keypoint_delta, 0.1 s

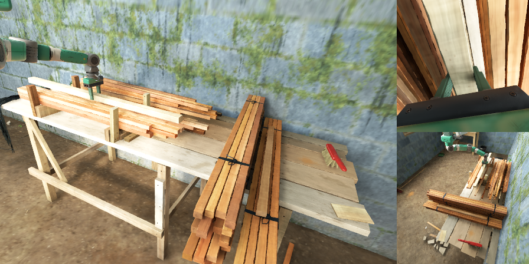R -597 496 1360, 0 100 0, -42 0 -91, 45. Base. Camera 636, 4 45 89, 100 -8 0

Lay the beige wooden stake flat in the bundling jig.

R501531501494501491503501509
